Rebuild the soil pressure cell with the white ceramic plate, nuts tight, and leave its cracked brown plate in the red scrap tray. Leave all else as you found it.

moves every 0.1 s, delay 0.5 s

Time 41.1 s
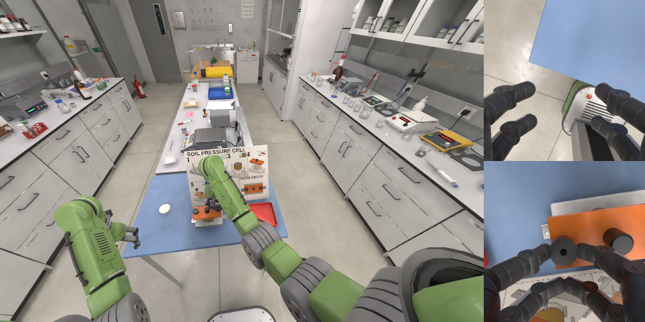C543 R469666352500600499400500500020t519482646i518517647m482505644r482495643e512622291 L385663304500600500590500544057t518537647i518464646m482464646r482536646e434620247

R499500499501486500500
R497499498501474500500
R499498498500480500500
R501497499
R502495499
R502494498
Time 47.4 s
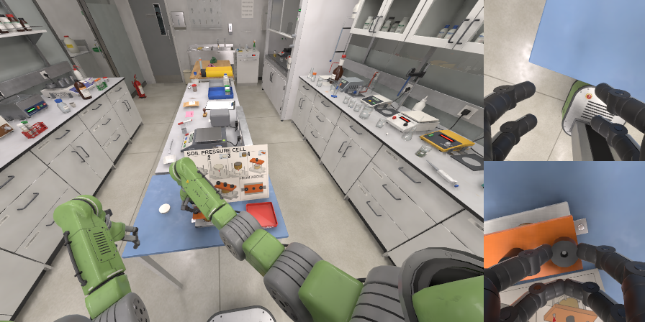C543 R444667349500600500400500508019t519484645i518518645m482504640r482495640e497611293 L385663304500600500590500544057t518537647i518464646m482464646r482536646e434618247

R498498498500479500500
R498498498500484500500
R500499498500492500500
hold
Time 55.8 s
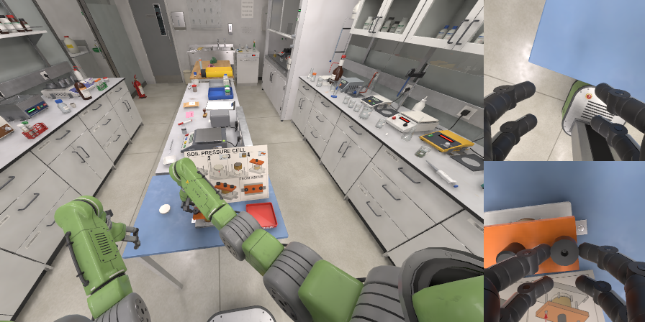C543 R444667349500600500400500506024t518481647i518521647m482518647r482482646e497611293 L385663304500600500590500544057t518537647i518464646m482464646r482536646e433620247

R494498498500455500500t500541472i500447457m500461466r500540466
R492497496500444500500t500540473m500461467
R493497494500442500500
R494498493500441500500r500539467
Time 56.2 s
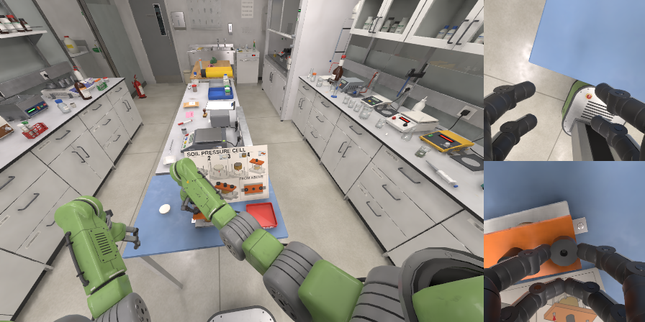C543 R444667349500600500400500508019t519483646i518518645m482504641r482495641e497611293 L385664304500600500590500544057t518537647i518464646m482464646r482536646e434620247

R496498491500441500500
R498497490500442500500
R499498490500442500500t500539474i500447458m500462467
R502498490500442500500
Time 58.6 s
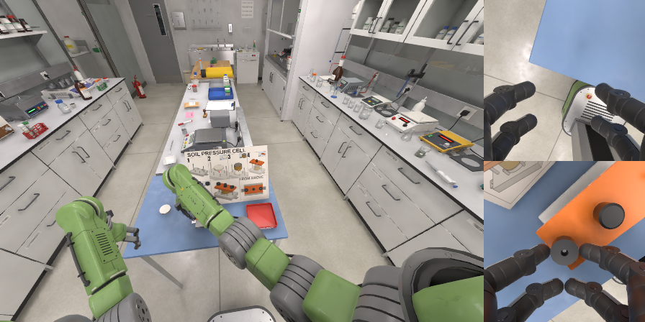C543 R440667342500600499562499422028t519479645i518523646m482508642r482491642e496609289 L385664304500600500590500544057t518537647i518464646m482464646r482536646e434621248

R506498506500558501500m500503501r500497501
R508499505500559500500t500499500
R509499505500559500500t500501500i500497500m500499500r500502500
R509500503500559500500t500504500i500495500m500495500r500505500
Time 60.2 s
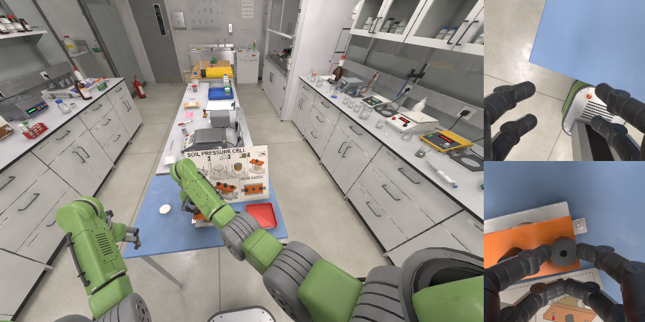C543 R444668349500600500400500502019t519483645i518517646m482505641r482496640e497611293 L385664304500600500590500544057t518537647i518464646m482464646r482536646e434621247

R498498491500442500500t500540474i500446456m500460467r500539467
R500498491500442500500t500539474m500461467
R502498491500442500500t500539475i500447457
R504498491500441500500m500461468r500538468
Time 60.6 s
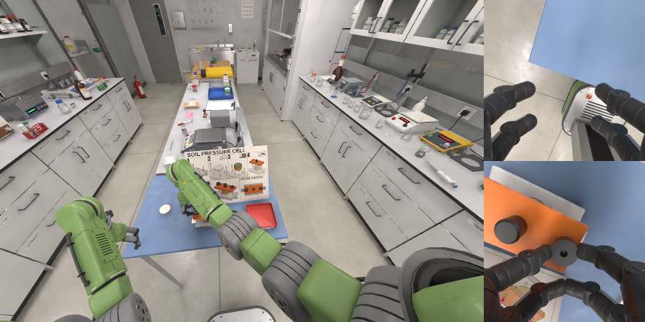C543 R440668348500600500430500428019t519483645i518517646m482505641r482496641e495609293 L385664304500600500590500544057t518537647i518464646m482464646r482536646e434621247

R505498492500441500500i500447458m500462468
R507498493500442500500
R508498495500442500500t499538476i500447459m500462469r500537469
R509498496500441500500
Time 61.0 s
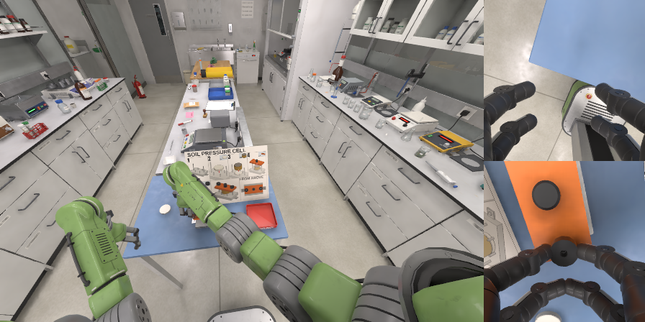C543 R439668344500600500511500401019t519483645i518518646m482505641r482496641e496609291 L385664304500600500590500544057t518537647i518464646m482464646r482536646e434621248

R510498498501441500500
R509499499501444500500t500532483i500455470m500468477r500532477
R507498500500462500500t501513495i500480492m500486493r500514493
Rt501500500i500500501m500499500r500501500
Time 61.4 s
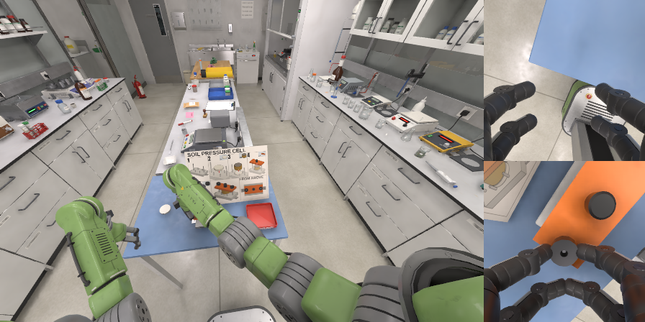C543 R441668341500600499583500445019t519483645i518518646m482505641r482496641e498610288 L385664304500600500590500544057t518537647i518464646m482464646r482536646e433621248

R498498499500517500500t500499500i500501500m500501500r500499500
R494498499500544500500t500499499i500501499m500501499r500499499
R492498500500557500500t500499499i500501499m500501499r500499499
R493498501500559500500t500497500i500502500m500502500r500498500
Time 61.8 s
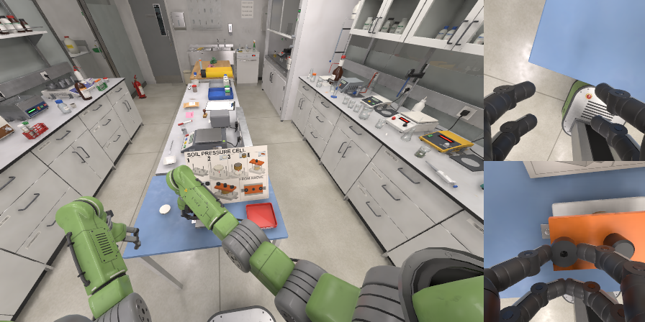C543 R444668340500600500597500524019t518482645i518518646m482505641r482496641e500610287 L385664304500600500590500544057t518537647i518464646m482464646r482536646e433621248

R494499502500559500500t500498500i500501500
R495499504501559500500t500501500m500501500r500499500
R496499506501559500500t500501500i500501500m500505501r500495501
R497499507500559501500t500500501m500509503r500490503
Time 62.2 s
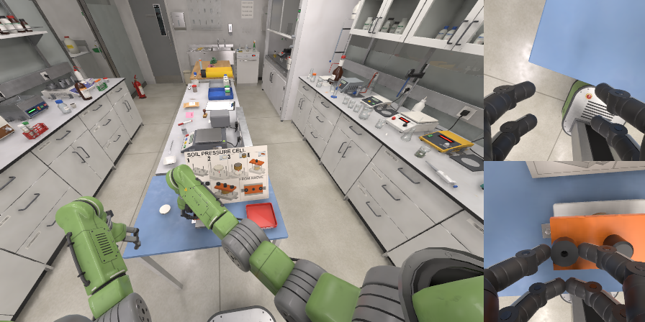C543 R442667341500600500597500477025t518480645i518521647m482508642r482493642e498610288 L385664304500600500590500544057t518537647i518464646m482464646r482536646e433621248

R500500508500559501500m500510503r500489503
R502499508500559500500t500498501m500508503r500491503
R504499507500559500500m500506502r500494502
R505499507501559500500r500496501
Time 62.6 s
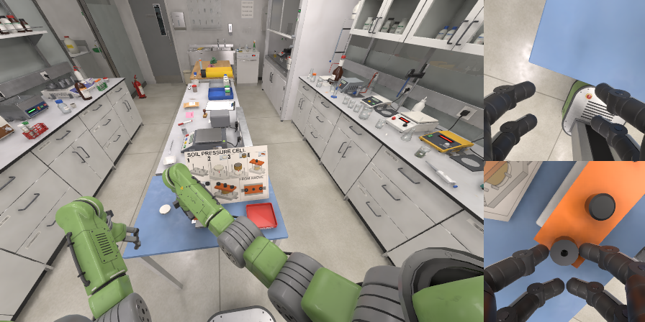C543 R439667343500600500544500410027t518479645i518522647m482510642r482491642e496609290 L385664304500600500590500544057t518537647i518464646m482464646r482536646e434621248

R507499506501558500500
R509499505500558500500t500502500i500497500m500498500r500501501
R510499503500559501500t500505500i500495500m500496500r500504501
R510501500500556500500i500495500m500496500
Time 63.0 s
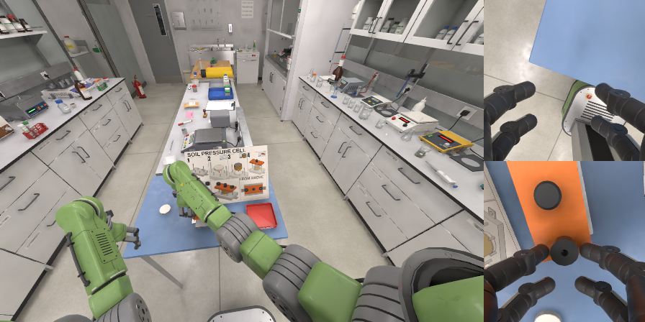C543 R439667346500600499468499405029t518478646i518523647m482520646r482480645e495609293 L385664304500600500590500544057t518537647i518464646m482464646r482536646e434621247

R507501499500537500500t500505500i500494500m500496500r500506500
R503500499t500499500i500499500m500496501
R501500499500502500500t500517493i500475489m500478490r500524489
R501500499t500534480i500454469m500457471r500543470
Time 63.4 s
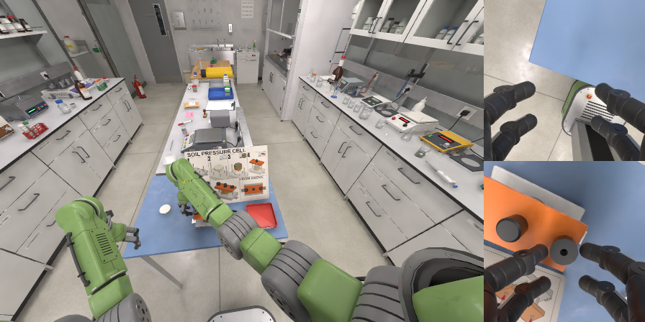C543 R442667349500600500403500475025t518479646i518521647m482520646r482479647e497610294 L385664304500600500590500544057t518537647i518464646m482464646r482536646e434621247

R501499499500497500500t500541473i500447457m500455461r500545461
R498499499500478500500t500538476i500450462m500464471r500536471
R494499498501456500500t500538476m500464472
R493498496501444500500i500449461
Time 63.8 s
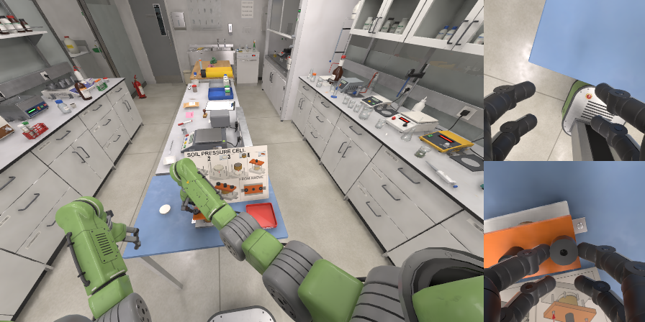C543 R444668349500600500400500508023t518480647i518519647m482516647r482485647e497612294 L385664304500600500590500544057t518537647i518464646m482464646r482536646e433621248

R493498495500442500500m500463471r500536471
R494499493500442500500
R496498492500442500500
R498498491500442500500
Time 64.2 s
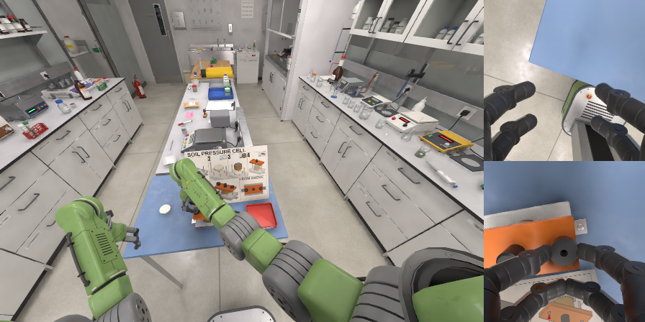C543 R443668349500600500401500485019t518483645i518518646m482505641r482496641e496610293 L385664304500600500590500544057t518537647i518464646m482464646r482536646e433621247

R499499490500441500500
R502499490500441500500t500537477i500449462m500464472r500536472
R504498491500442500500
R505499492500442500500
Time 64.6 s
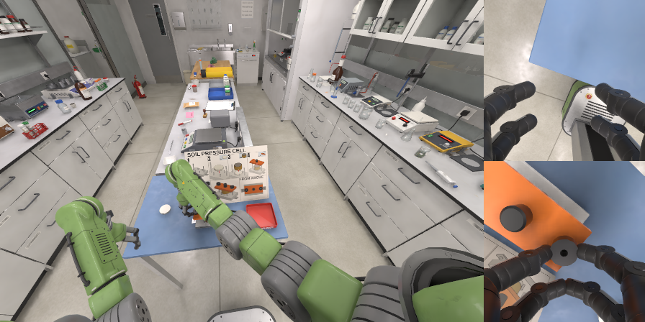C543 R440668347500600500448500415019t518483645i518518646m482505641r482496641e495609292 L385664304500600500590500544057t518537647i518464646m482464646r482536646e434621247

R507499493500442500500
R508498494500441500500
R509499496500441500500
R510499498500441500500t500536478i500450463m500465473r500535473
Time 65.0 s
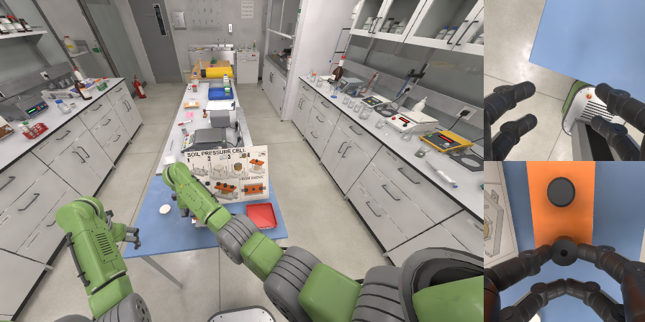C543 R439668343500600500532500405019t518483645i518518646m482505641r482496641e496610290 L385664304500600500590500544057t518537647i518464646m482464646r482536646e434621248

R510498499500444500500t500530484i500457473m500470480r500529480
R507498500500462500500t500512495i500481493m500487494r500512494
Rt500499500i500500501m500499500r500501500
R498498499501517500500i500501500m500501500r500499500
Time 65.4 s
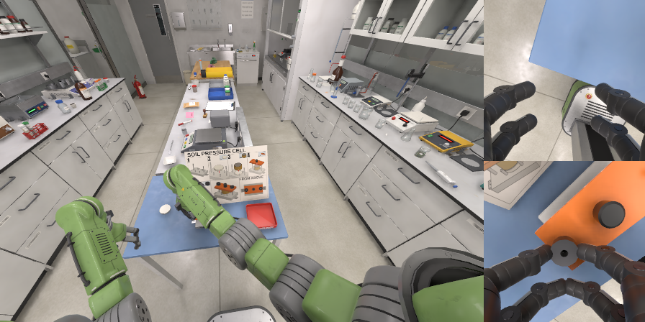C543 R442668340500600499593500464019t518483645i518518646m482505641r482496641e499611288 L385664304500600500590500544057t518537647i518464646m482464646r482536646e433621248

R494497499501544500500t500499499i500501499m500501499r500499499
R492498500500557500500t500499499i500501499m500501499r500499499
R492499502500559500500t500497500i500502500m500502500r500498500e492496506
R494500503500559501500i500502500m500502500r500498500e493496505
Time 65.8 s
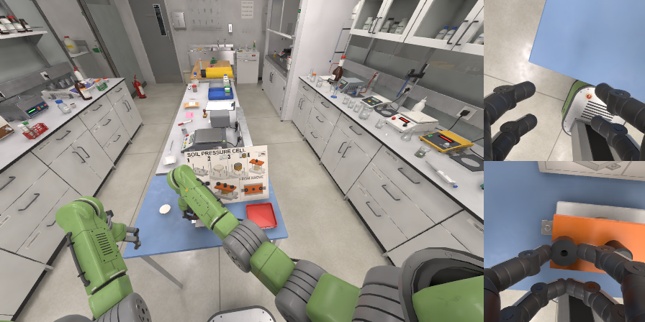C543 R445668340500600499596500530020t518482646i518519647m482506642r482495642e500610287 L385664304500600500590500544057t518537647i518464646m482464646r482536646e433621248

R495499504500559501500t500499500 Le501498500
R497499506500559500500t500502500m500503501r500497501
R498498507501559500500t500501501m500508503r500490503
R500499508501559500500t500499501m500510504r500488504
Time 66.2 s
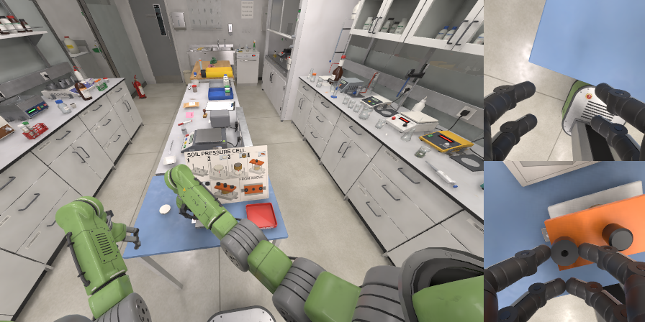C543 R441667341501600500590499456027t518479645i518522647m482509642r482493642e497610288 L385664304500600500590500544057t518537647i518464646m482464646r482536646e433621248

R501499508500559500500m500509503r500490503
R503499507500559501500m500506502r500494502
R505499507501558501500m500504501r500496501
R508499506500559500500
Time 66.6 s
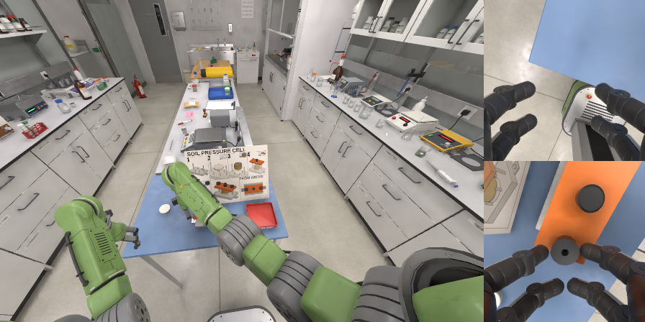C543 R439666344500600500523500403028t518479646i518523647m482512643r482489643e495608291 L385663304500600500590500544057t518537647i518464646m482464646r482536646e434620247

R509498505500559500500t501502500i500498500m500498500r500501500
R510500502500559500500t501505500i500495500m500495500r500504500
R509501500500556500500
R507501499500536500500t500502500i500495500m500495500r500504500
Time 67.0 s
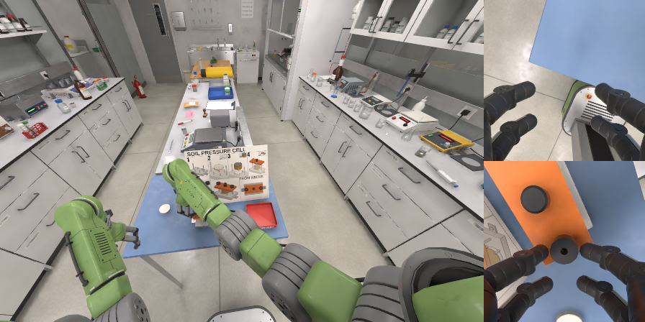C543 R440666347500600500439500421030t518477646i518523647m482522646r482479646e495608293 L385663304500600500590500544057t518537647i518464646m482464646r482536646e434620247

R503500499500514500500t500499500i500500499m500496500r500504500
Rt500508497i500489496m500490496r500509497
Rt500527487i500464480m500466480r500534481
R501499499501497500500t500542473i500448459m500452459r500548460
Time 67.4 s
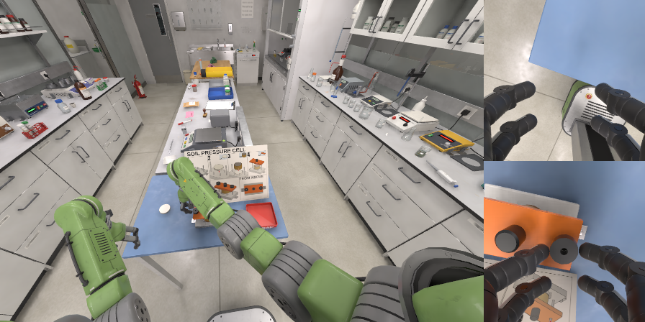C543 R443666349500600500400500496024t519480647i518520647m482519647r482481646e497611294 L385663304500600500590500544057t518537647i518464646m482464646r482536646e434620247

R498499499501477500500t500545468i500445451m500457459r500543459
R494499498500455500500t500543469i500446453m500459463r500542462
R493498496500444500500t499542471i500446455m500461466r500541465
R493498494500442501500t499541472
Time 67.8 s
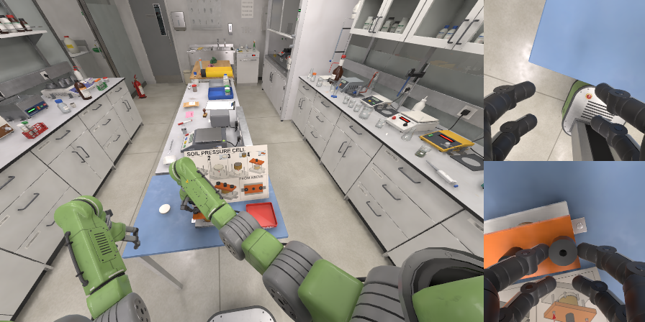C543 R444667349500600500400500508022t519481646i518518646m482510644r482488644e497611294 L385663304500600500590500544057t518537647i518464646m482464646r482536646e434620247

R494498493500442500500
R496498492500442500500
R498498491500442500500
R499498490500441500500t501540473i500446456m500461467r500540466
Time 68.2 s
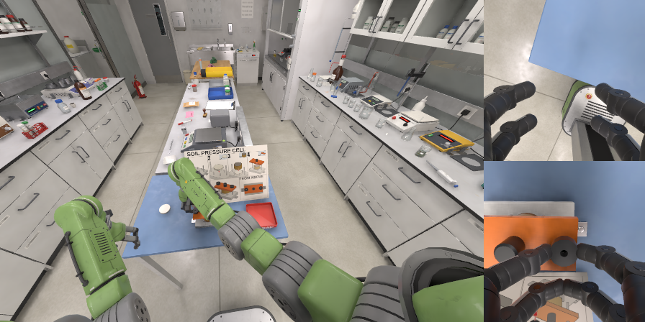C543 R442667349500600500407500464019t519483645i518518645m482503640r482494641e496609293 L385663304500600500590500544057t518537647i518464646m482464646r482536646e433620247

R502498490500441500500i500446457m500462467
R504498490500442500500
R506498492500442500500t499540474i500447457r500539467
R507498493500442500500m500462468
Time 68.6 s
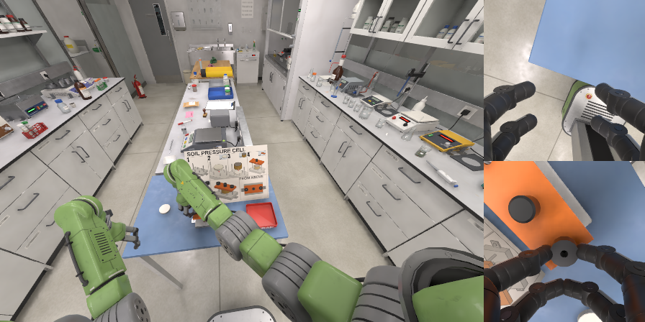C543 R439667346500600500468500405019t518483645i518518645m482503640r482495641e495609292 L385663304500600500590500544057t518537647i518464646m482464646r482536646e434620247

R509498494500442500500
R510498496500442500500
R510498498500441500500
R510498499501444500500t501533481i500454470m500468476r500533476
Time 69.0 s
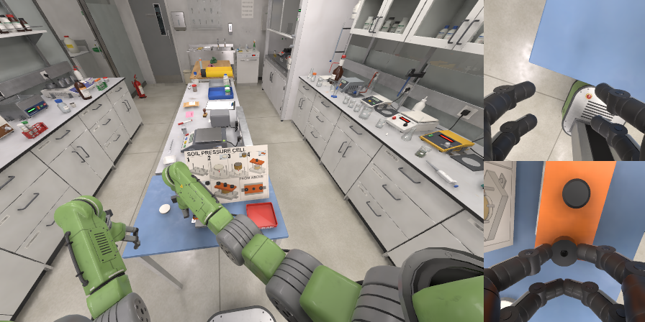C543 R440667342500600500552500415019t519483645i518518645m482503640r482495641e497609289 L385663304501600500590500544057t518537647i518464646m482464646r482536646e434620247

R507498500501462500500t500514495i500479492m500486493r500514493e503492499 Le499501501
Rt500499500i500499500m500499500r500501500
R498498500500517500500i500501500m500501500r500499500
R494497499500544500500t500499499i500501499m500501499r500499499
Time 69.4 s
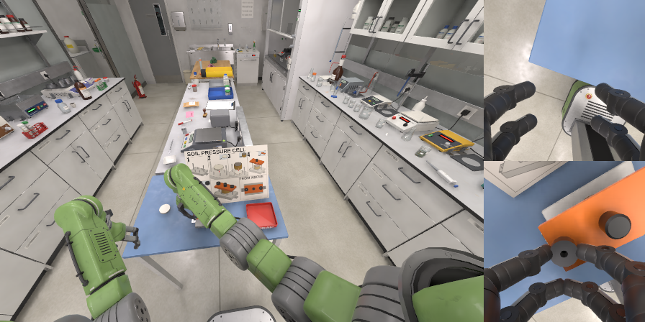C543 R443667340500600499599500485019t518483645i518518645m482503640r482495641e500609287 L385663304500600500590500544057t518537647i518464646m482464646r482536646e434620247

R492498500500556500500t500499499i500501499m500501499r500499499
R492499501500559500500t500498500i500502500m500502500r500498500
R494499502500559500500i500501500r500499500
R495499504501559500500t500501500m500501500
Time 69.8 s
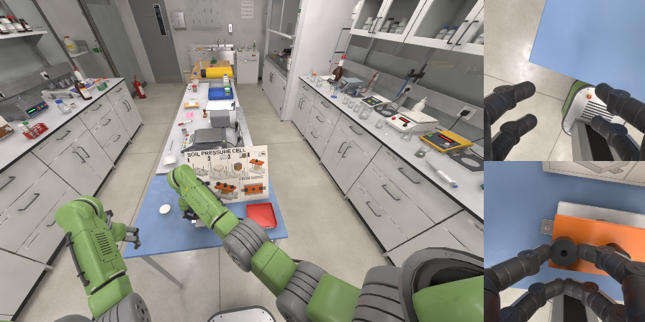C543 R445667340500600500596500526022t518480646i518519646m482505642r482493642e500609287 L385664304500600500590500544057t518537647i518464646m482464646r482536646e433621248

R496499506501559500500
R498499507500559501500t500500501m500509503r500492502
R500499508500559501500t500499501m500510503r500492503
R502500508500559500500t500498500m500511503r500491503
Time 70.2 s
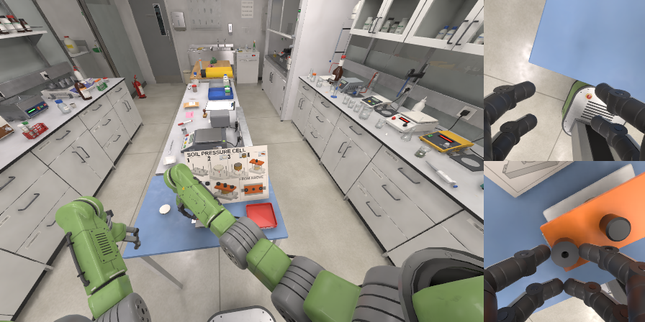C543 R441667341500600499585499447027t518479645i518522646m482507641r482491642e497609289 L385664304500600500590500544057t518537647i518464646m482464646r482536646e434621247

R503499507501559500500t500499500i500501500m500507502r500494502
R505499506501559500500t500499500m500505502r500495501
R507499505500559501500m500504501r500497501
R509499505500559501500t500501500i500499500m500501501r500500501
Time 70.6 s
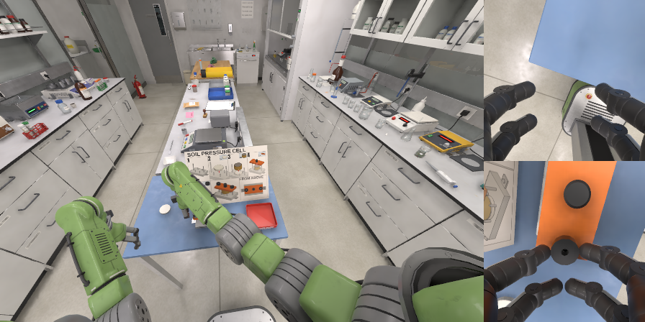C543 R439667344500600499512499401027t518479646i518522646m482512643r482487643e495608292 L385664304500600500590500544057t518537647i518464646m482464646r482536646e434621248

R510500503500558500500t500504501i500496501m500497501r500503501
R510501501500556500500
R507501499500537500500t500505500i500496500m500496500r500504500
R503500498500514500500t500502499i500499499r500502500
